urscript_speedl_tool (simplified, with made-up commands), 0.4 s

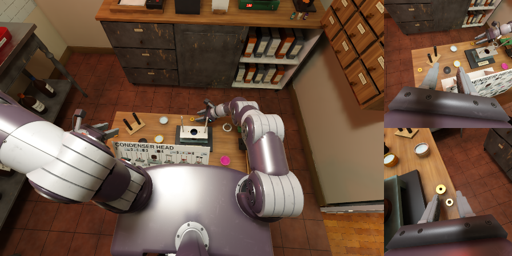R 42 902 536, -69 70 19, 26 -1 97, 40. L -333 616 307, 30 72 63, 90 1 -44, 44. Base. Head 3 63. Camera 932, 0 89 45, 100 0 0

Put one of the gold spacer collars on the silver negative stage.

right: speedl(in_tool([-0.016, 0.000, 0.019, 0.00, 0.00, 0.00]), a=5)
right: rq_move(146)
left: speedl(in_tool([0.000, 0.000, 0.000, 0.00, 0.00, 0.00]), a=5)
left: rq_move(136)
set_base([0.000, 0.000, 0.000])
set_head([0.00, 0.00])
